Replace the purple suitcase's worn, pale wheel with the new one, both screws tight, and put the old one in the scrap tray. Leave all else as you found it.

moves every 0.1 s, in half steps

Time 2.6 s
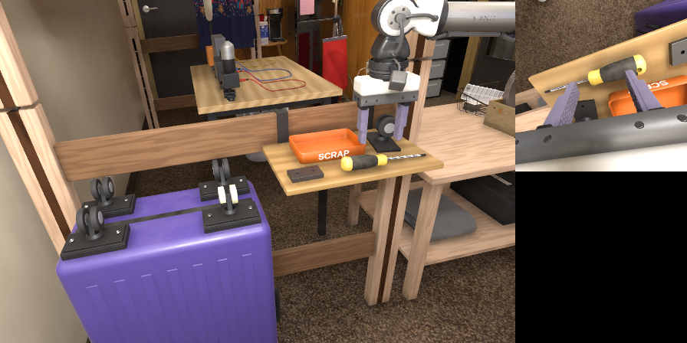C530 R555574409500600500400500502058e644522392

R463508504502626499500
R462504505500624500500
R466508506500620500500
R468510505500612500500
R473510503500588500500
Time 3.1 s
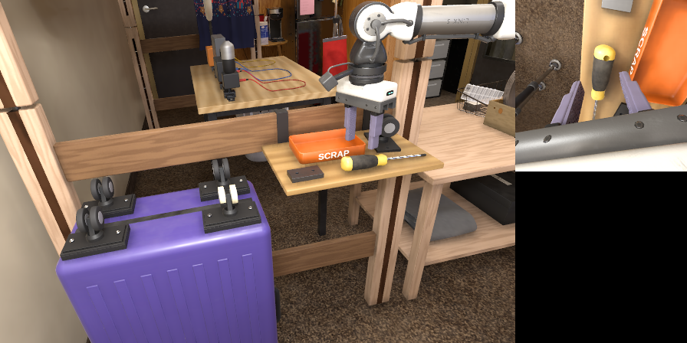C530 R546576410500600500453500588051e635521395

R482508504500560500500
R492504501500530500500
hold
R500500500
hold
hold
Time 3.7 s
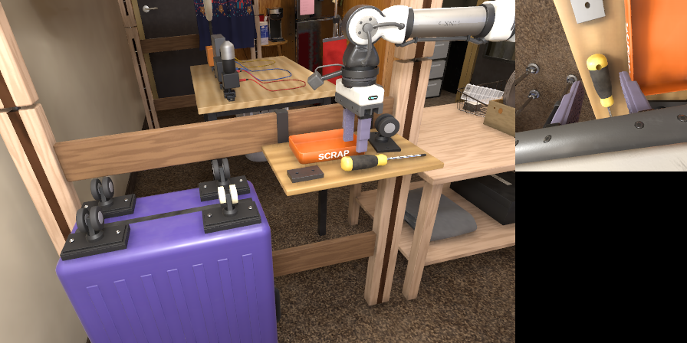C530 R544577411500600500479500598051e633521396

hold
R501520496500502500500
R502542493e501542497
R502556493e503548497
R501554496
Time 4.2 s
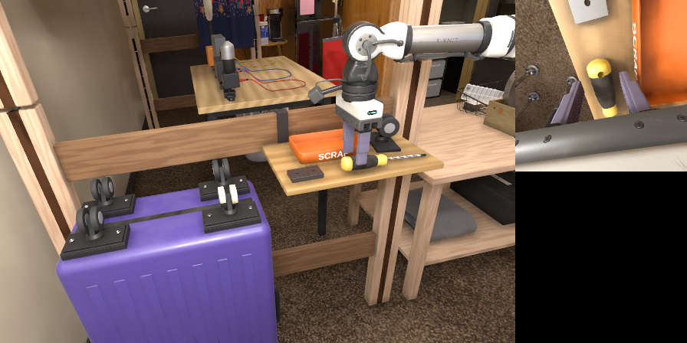C530 R544585409500600499480501598051e633527395

R501544497
R500528500
R500514500
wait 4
R500500500500500500460
R500500500500500500460
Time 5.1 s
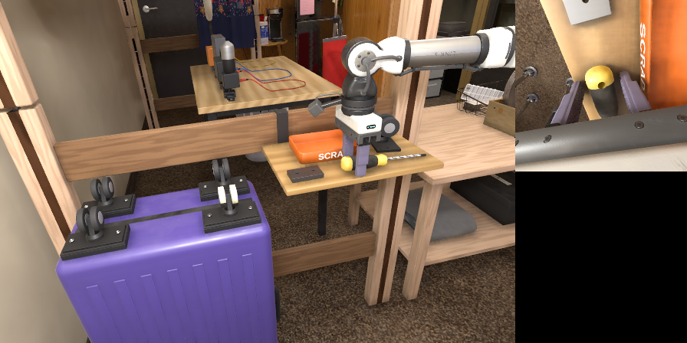C530 R544591409500600500479500598051e634530395

R500500500500500500460
hold
R500500500500500500460
R502500499500500500467
hold
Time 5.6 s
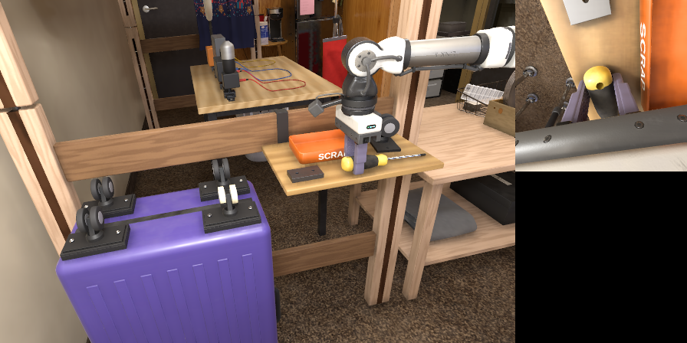C530 R544591409500600500479500598032e634530395

hold
Re499518498
R498500501e498546494
Re494570489
Re491576486
